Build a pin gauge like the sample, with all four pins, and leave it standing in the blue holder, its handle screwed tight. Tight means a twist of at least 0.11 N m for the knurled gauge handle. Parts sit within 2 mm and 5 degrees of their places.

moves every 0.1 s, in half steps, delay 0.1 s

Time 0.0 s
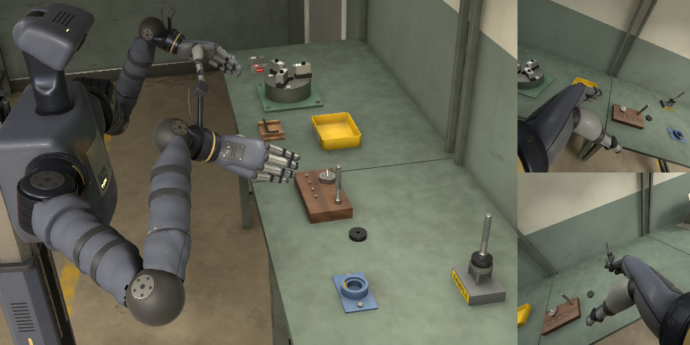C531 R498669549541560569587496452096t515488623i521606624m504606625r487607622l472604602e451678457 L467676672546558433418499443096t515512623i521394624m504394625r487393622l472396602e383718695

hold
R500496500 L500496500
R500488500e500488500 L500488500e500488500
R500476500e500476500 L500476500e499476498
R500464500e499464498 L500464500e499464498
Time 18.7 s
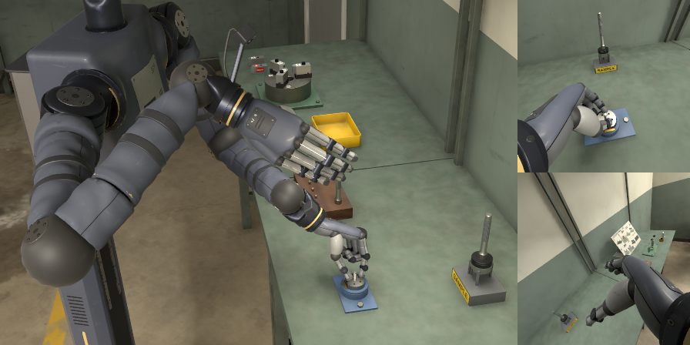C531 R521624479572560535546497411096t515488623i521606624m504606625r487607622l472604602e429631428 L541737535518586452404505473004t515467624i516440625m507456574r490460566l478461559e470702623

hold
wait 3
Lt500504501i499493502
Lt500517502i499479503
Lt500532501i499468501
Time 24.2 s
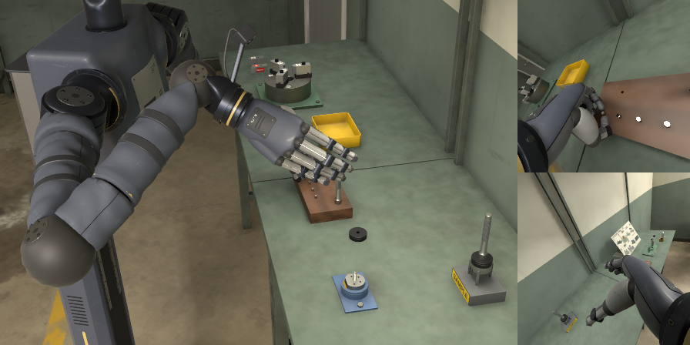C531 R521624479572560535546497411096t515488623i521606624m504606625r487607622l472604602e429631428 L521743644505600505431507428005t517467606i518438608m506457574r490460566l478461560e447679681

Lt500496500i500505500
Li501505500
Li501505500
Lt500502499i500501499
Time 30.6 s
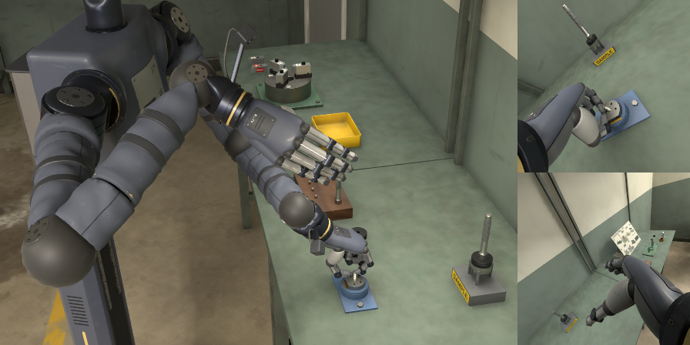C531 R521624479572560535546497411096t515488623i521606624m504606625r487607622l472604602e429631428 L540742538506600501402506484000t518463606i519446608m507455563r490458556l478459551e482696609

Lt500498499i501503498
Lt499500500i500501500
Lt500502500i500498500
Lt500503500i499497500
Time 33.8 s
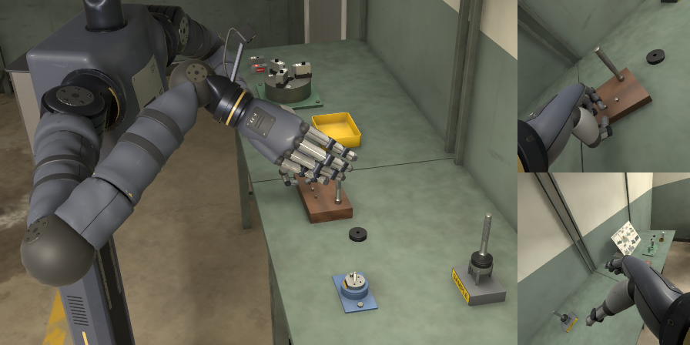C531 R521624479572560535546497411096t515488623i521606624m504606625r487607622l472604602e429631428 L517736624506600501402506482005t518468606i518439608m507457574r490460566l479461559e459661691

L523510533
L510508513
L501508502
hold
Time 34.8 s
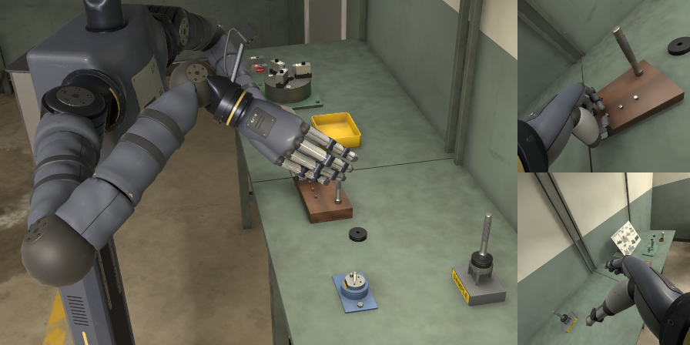C531 R521624479572560535546497411096t515488623i521606624m504606625r487607622l472604602e429631428 L523740635506600501402506482005t518468606i518439608m507457574r490460566l479461559e460656693

L500518500
L500514500
L500508500
hold
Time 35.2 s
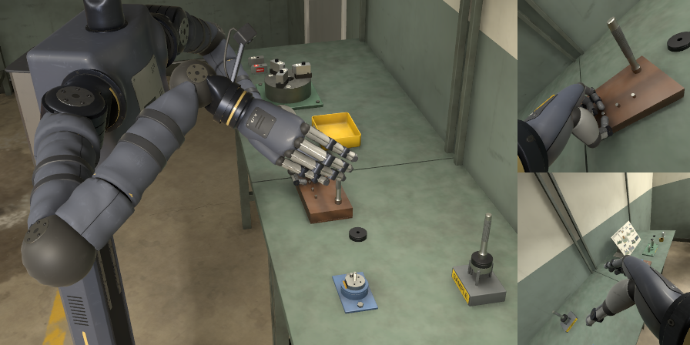C531 R521624479572560535546497411096t515488623i521606624m504606625r487607622l472604602e429631428 L523743635506600501402506482005t518468606i518439608m507457574r490460566l479461559e459659692

hold
Lt500496501i500504500
Li500505500
Lt500496500i500505500
Li501505500
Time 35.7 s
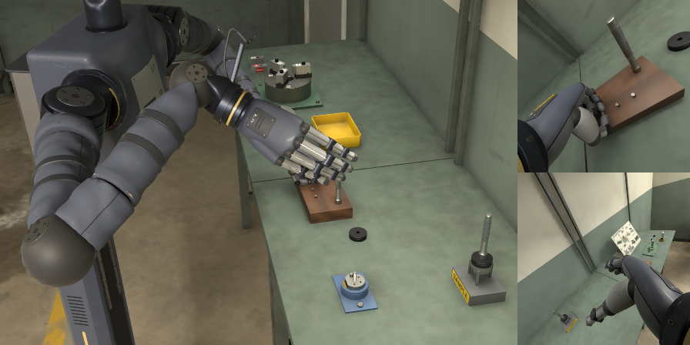C531 R521624479572560535546497411096t515488623i521606624m504606625r487607622l472604602e429631428 L523743635506600501402506482000t518464607i518442608m507457574r490460566l479461559e459659692

Li501505500
Lt500502499i500501499
Lt500499498i500503497m500500499r500500498l500500499
Lt501496497i501504496m500500497r500500497l501500497
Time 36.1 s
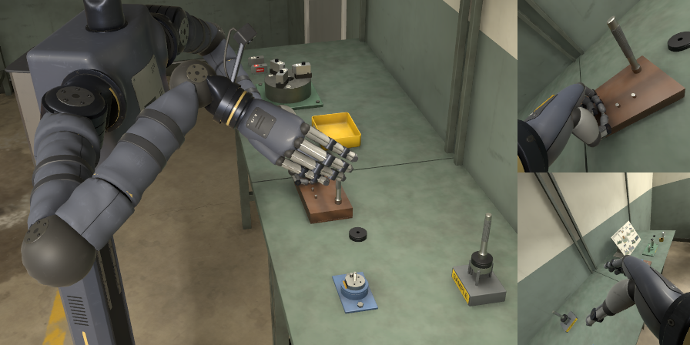C531 R521624479572560535546497411096t515488623i521606624m504606625r487607622l472604602e429631428 L523743635506600501402506482000t518464606i519445609m507457574r490460566l479461559e459659692

Lr500500497
Lt500495498i501505498m500500497r500500497l501499497
Lt500496499m500500497r500500497
Lm500500497r500500497l500500498
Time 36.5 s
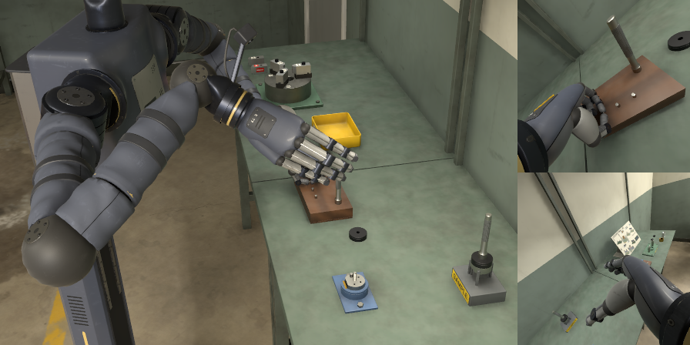C531 R521624479572560535546497411096t515488623i521606624m504606625r487607622l472604602e429631428 L523743635506600501402506482000t518463605i519445607m507456570r490460562l479460555e459659692

Lm500500497r500500497l500500498
Lm500500497l500500498
L498490501m500500497r500499497l500499498
L497478499
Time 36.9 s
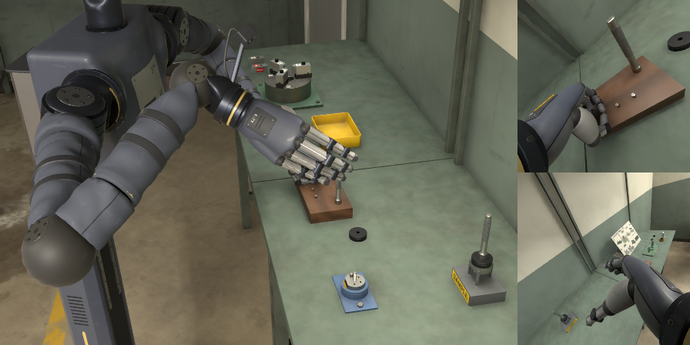C531 R521624479572560535546497411096t515488623i521606624m504606625r487607622l472604602e429631428 L523743635506600501402506482000t518463605i519445608m507456566r490460558l479460553e459659692

L499464498t501495498i501506497m500499498l500499499
L497456495500502500500r499499499l500499499
L485462476500512500500
L472474454500524500500
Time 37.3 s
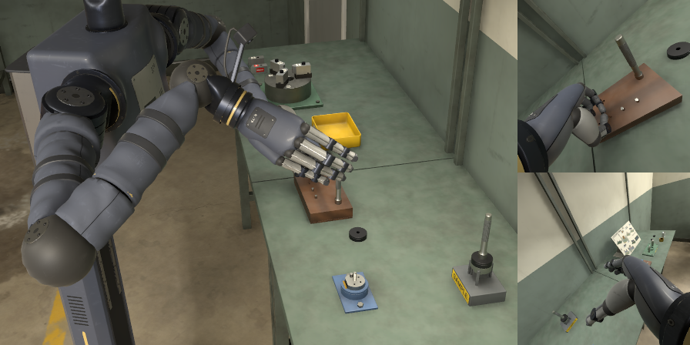C531 R521624479572560535546497411096t515488623i521606624m504606625r487607622l472604602e429631428 L523737635506600501402506482000t518463606i519446608m507456564r490459557l478459551e460655693

L470480429500530500500i501506497m500499499r500498499
L474482412500530500500
L485484403500530500500e514552473
L493486401500530500500e521558466
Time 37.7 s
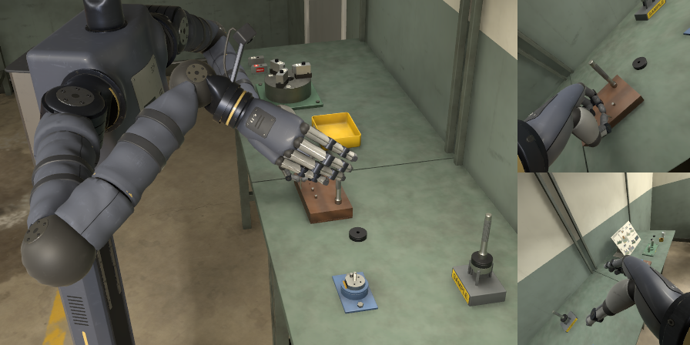C531 R521624479572560535546497411096t515488623i521606624m504606625r487607622l472604602e429631428 L517731618506600500400506504000t518463606i519446608m507454563r490457556l478458551e460658692

L500488401500530500500e526560458
L505490401500530500500
L512490401500530500500
L515492402498530501500
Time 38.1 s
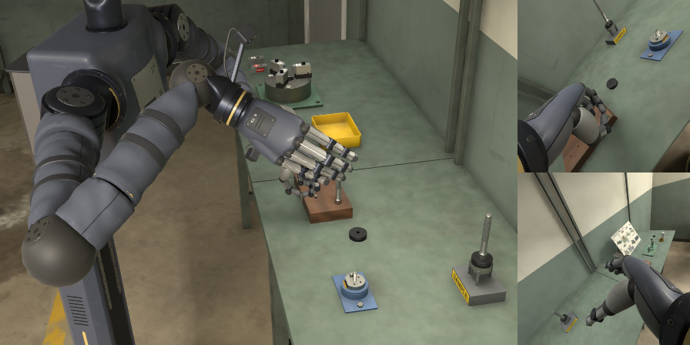C531 R521624479572560535546497411096t515488623i521606624m504606625r487607622l472604602e429631428 L517729599506600499403506524000t518463606i519446608m507454563r490457556l478459551e465671683

L518494402498530501500
L521494405499530498500
L526496404499530498500e555524436
L529496405500530500500
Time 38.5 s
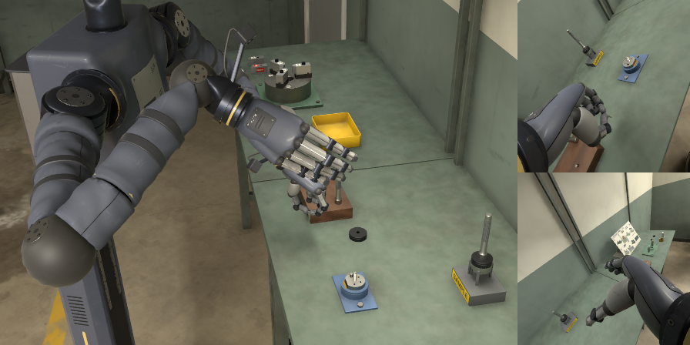C531 R521624479572560535546497411096t515488623i521606624m504606625r487607622l472604602e429631428 L520728578506600498411506545000t518463606i519446608m507454563r490457556l478459551e474681669

L534498406500530500500
L538500409498530501500
L543502413498530501500
L548504414497530499500
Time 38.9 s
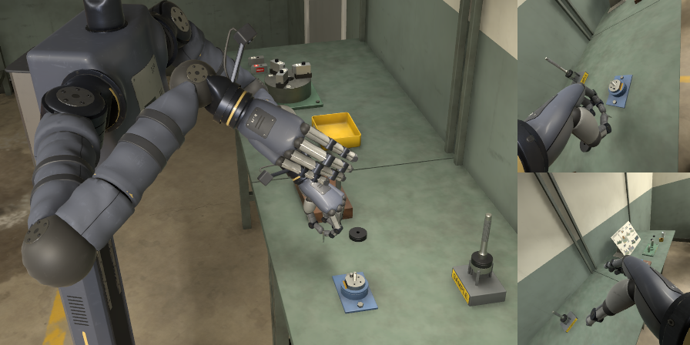C531 R521624478572560535546497411096t515488623i521606624m504606625r487607622l472604602e429631428 L528728555505600496425506566000t518463606i519446608m507454563r490457556l478459551e487684654

L557508421499530498500
L563510431500530500500
L557510451498530501500
L544512473497528499500
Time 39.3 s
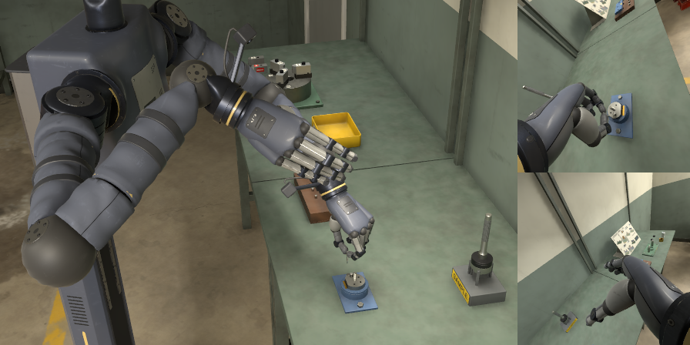C531 R521624478572560535546497411096t515488623i521606624m504606625r487607622l472604602e429631428 L539729540504600496440506580000t518463606i519446608m507454563r490457556l478459551e498681638

L523520491497518499500
L507526500
L499522503
L498512501
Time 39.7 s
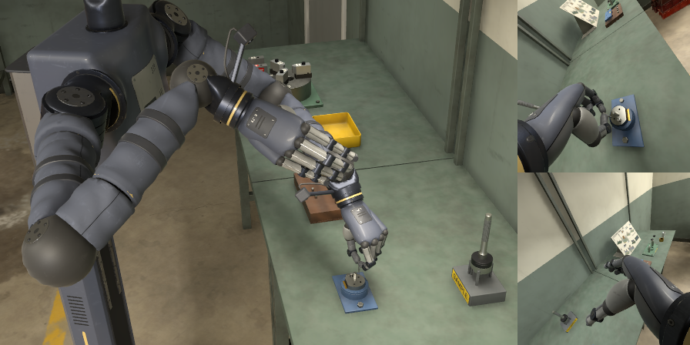C531 R521624479572560535546497411096t515488623i521606624m504606625r487607622l472604602e429631428 L545733536503600494452506587000t518463606i519446608m507454563r490457556l478459551e502678634

L500506500
hold
hold
hold
hold
